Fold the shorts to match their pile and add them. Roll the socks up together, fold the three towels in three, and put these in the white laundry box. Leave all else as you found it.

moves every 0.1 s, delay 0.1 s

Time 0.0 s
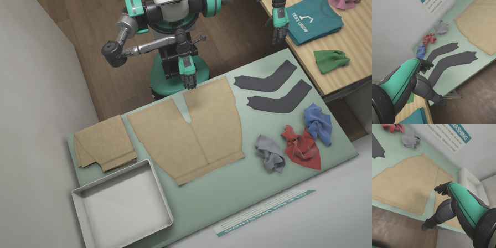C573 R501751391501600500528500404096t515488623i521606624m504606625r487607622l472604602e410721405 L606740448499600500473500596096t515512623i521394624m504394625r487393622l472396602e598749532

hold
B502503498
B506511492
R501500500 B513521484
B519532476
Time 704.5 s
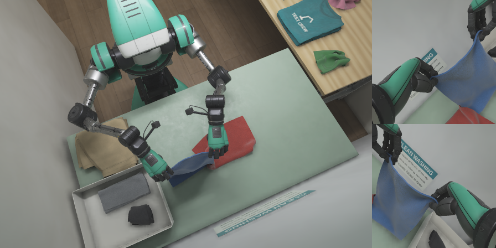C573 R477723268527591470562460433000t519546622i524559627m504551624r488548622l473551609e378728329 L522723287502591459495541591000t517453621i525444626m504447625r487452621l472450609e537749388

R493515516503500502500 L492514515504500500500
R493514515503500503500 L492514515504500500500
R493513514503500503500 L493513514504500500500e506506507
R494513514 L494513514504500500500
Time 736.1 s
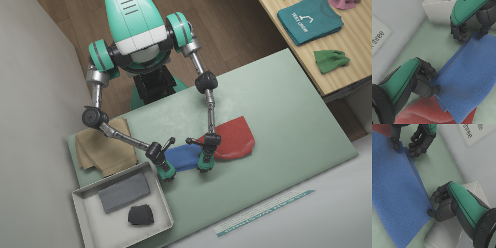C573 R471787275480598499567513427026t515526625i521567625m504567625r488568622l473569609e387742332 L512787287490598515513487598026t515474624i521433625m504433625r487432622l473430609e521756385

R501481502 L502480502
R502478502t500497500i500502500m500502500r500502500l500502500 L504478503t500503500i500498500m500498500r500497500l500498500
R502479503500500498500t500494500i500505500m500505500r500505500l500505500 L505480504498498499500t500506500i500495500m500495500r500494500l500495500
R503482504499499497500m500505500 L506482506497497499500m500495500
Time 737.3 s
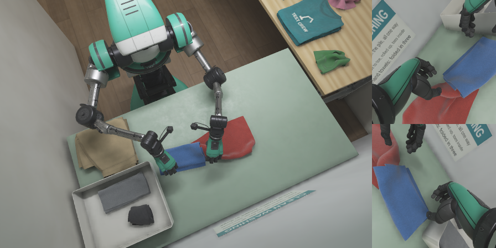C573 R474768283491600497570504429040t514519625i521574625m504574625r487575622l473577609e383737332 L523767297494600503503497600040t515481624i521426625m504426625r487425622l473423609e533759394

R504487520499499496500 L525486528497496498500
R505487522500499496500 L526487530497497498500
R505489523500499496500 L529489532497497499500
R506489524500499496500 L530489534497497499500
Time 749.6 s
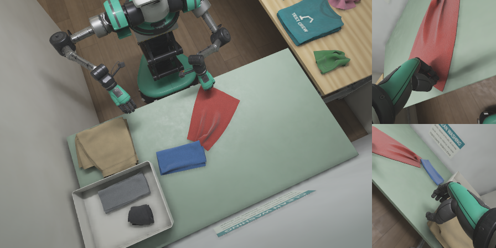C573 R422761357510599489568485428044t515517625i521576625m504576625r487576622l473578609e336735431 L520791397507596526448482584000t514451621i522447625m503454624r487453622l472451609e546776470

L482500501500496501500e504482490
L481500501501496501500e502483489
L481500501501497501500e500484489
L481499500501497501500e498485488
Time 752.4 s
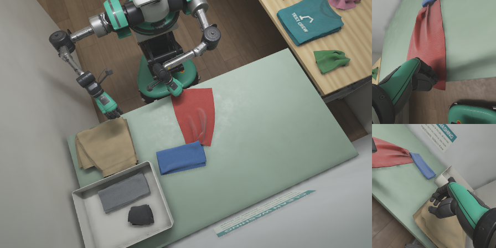C573 R408758345510599489564485424007t515536625i521560625m504556626r487553622l473561609e335735432 L477791386499596528427480566000t515450621i521445626m504455624r487453622l472451609e526743443

Rt500506500i500495500l500495500 L476500490500497500500e474486492
Ri500495500l500495500 L478500491e475491494
Ri500495500 L483501494500498500500
R500499500t500502499i500499500 L488499496500497500500
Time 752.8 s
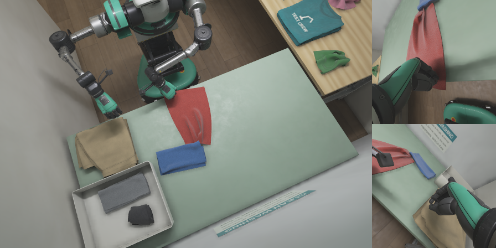C573 R408758345510599489564485424000t515542625i521555625m504551626r487551622l473554610e335735432 L467791382498596528425480563000t515450621i520445626m504455624r487453622l472451609e515738440

Rt501509496i499496498m500498498 L493495498499498500500
Rt501511496i499495498m500497498 L496489499
Rt500505498i500498499m500499499 L498483501499500499500e499486500
L499480502499501499500t504476486m501507496e500480501
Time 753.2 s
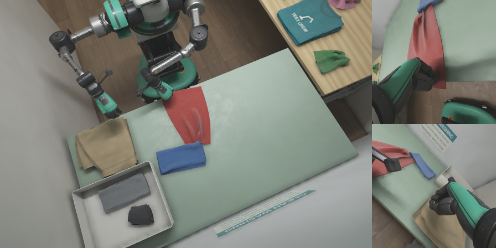C573 R408758345510599489564485424000t515544624i521554625m504550625r487551622l473553609e335735432 L464789381498596527423481561000t515450621i521445626m504455624r487453622l472451609e510737439

R502500500500500501500 L501481502497505500500t503488493i500511495m500498499r500493501l498494501e508482502
R504500498499500502500 L504484502495509500500t500512501i500493499m499480503r499480502l498482501
R508502497499500502500 L509487504494511501500t499526503i500482500m500471502r500475500l500475500
R512501495499500502500 L513487505494511501500t499532504m499476503r501483499
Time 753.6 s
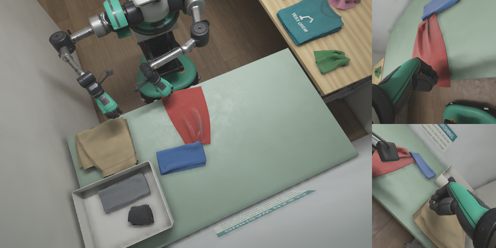C573 R408759345508599489564486424000t515544624i521554625m504550625r487551622l473553609e336735431 L464782381500597524427484566000t516451620i522443626m505451624r487445623l470444610e513731440

R515502493500500502500 L518487507494511501500t499523502i500485500m499487499
R518503491499500502500 L522488509494512501500i500494499m499495498r500494499l501493499
R521504489499500502500 L527489510494512501500m500497499
R525505488499501503500 L530490511494512501500t500501500e541494520
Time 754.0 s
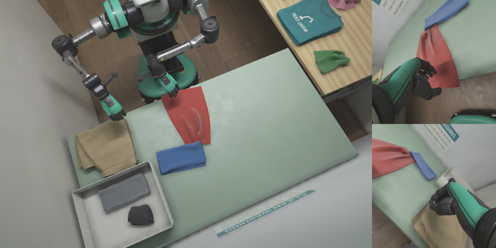C573 R414760342506599488564487425000t515544624i521554625m504550625r487551622l473553609e339737426 L471777384502599515439490579042t515482624i521424625m504425625r488427622l472424610e526728444

R528505486 L534490512494511501500e543494525
R531506485499500502500e522502476 L538491514494511501500
R533507483499500502500 L541492515494511501500
R536507481499500503500 L544493515494511500500
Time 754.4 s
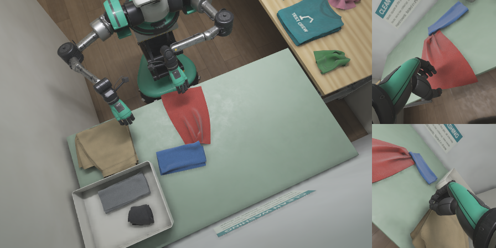C573 R425762336503599487564489424000t515544624i521554625m504550625r487551622l473553609e347739416 L484773388502600505453497588044t515483624i521424625m504424625r487424621l472421609e544726454

R538507480 L548494515494511500500e544504548
R537507481499501502500 L547496516495511501500e539503552
R524505488 L531497511497507501500e524503536
R510501496 L512498505
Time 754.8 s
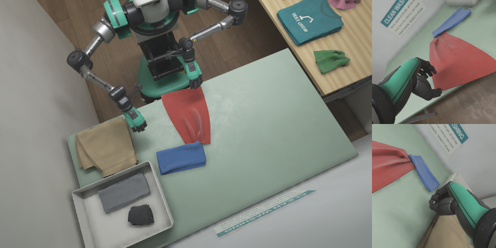C573 R439765329500599487565490424000t515544624i521554625m504550625r487551622l473553609e361740406 L501771393502600497466504594044t515483624i521424625m504424625r487423621l472421609e562728473

hold
hold
hold
hold
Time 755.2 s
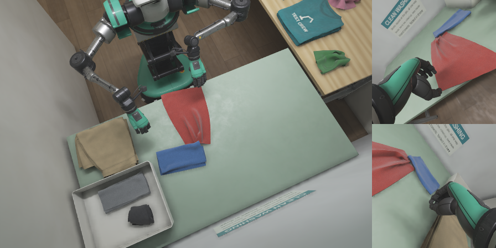C573 R443766327499599486564490424000t515544624i521554625m504550625r487551622l473553609e363740404 L506771395501600495470505595044t515483624i521424625m504424625r487423621l472421609e564729477

hold
L500499500
hold
hold
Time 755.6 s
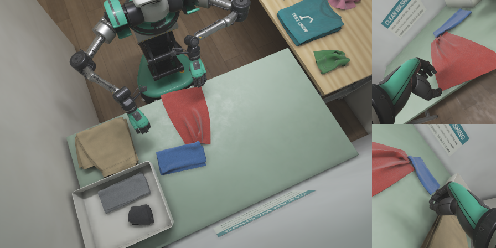C573 R443766328499599486564490424000t515544624i521554625m504550625r487551622l473553609e363740404 L506771395501600495470505595044t515483624i521424625m504424625r487423621l472421609e564729477

L501500501
hold
R510501499
R527505498499500501500
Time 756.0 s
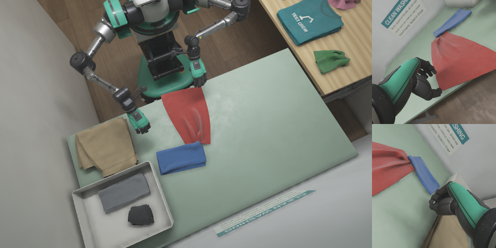C573 R443766327499599486564490424000t515544624i521554625m504550625r487551622l473553609e363740404 L507771395501600495470505595044t515483624i521424625m504424625r487423621l472421609e564729477

R540508497498501502500
R544509496498502502500
R541508496498502502500
R538509497498501502500
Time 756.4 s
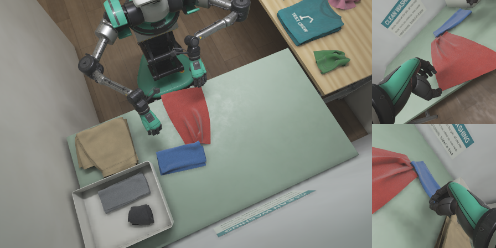C573 R459769326496599485563491423000t515544624i521554625m504550625r487551622l473553609e374741400 L507771395501600495470505595044t515483624i521424625m504424625r487423621l472421609e564729477

R535509497498501502500
R533510497498501501500
R531509497498502501500
R528511497498502502500e526499497
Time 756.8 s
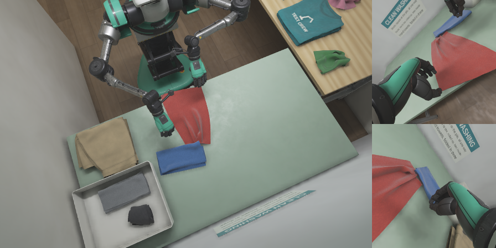C573 R471773325494598483562491422000t515544624i521554625m504550625r487551622l473553609e387742396 L507771395501600495470505595044t515483624i521424625m504424625r487423621l472421609e564729477

R525510497498501502500
R521510496498501501500
R519511497499501501500
R517513497500501502500
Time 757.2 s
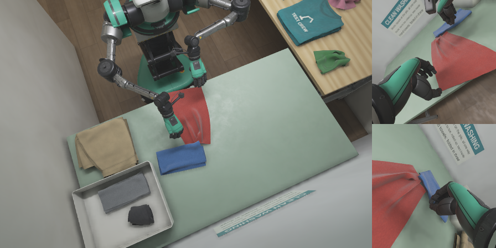C573 R483778323491598481561491421000t515544624i521554625m504550625r487551622l473553609e398742395 L507771395501600495470505595044t515483624i521424625m504424625r487423621l472421609e564729477

R516513496501500502500
R514513496501500501500
R511512497502500501500
R508512498502500502500
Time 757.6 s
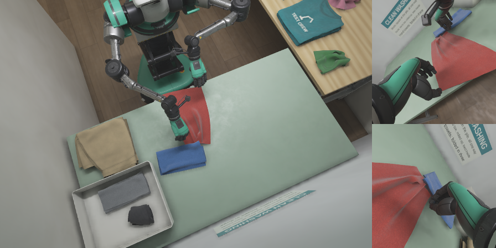C573 R488783322488598483561493421000t515544624i521554625m504550625r487551622l473553609e407743396 L507771395501600495470505595044t515483624i521424625m504424625r487423621l472421609e564729477

R505511498
R502511499
R500510500
R500509500
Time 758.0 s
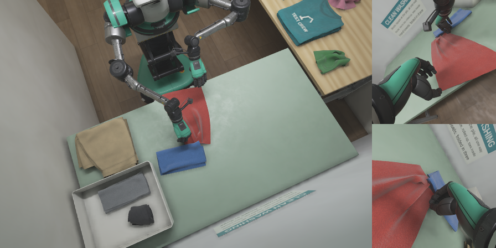C573 R491788322486598485561496421000t515544624i521554625m504550625r487551622l473553609e412745397 L507771395501600495470505595044t515483624i521424625m504424625r487423621l472421609e564729477

R500508500
R500506500
R498503500
R496501499
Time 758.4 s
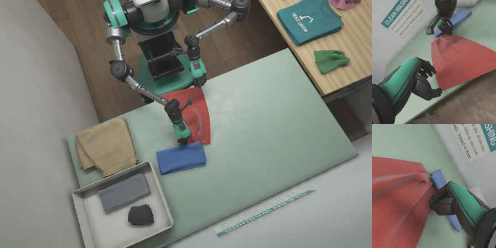C573 R491792322486598485561496421000t515544624i521554625m504550625r487551622l473553609e412746397 L507771395501600495470505595044t515483624i521424625m504424625r487423621l472421609e565729477

R492500498t501509497i499495498m501495499r500496500l500496500
R487500496t503522491i499488495m501492497
R483499495t504533483i498482492m501489495
R481499494t504532482
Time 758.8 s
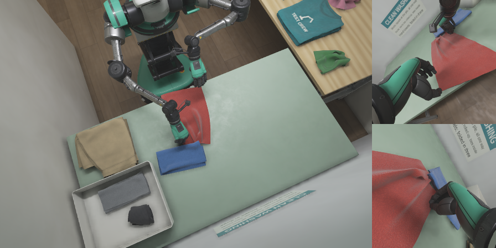C573 R487792320486598484561496421000t515547623i522554625m504549625r487548622l473549610e409747396 L507771395501600495470505595044t515483624i521424625m504424625r487423621l472421609e565729477

R480500494t504529483e485498498
R481500494t504520488
R482499495t504514492i496490495
R484500496
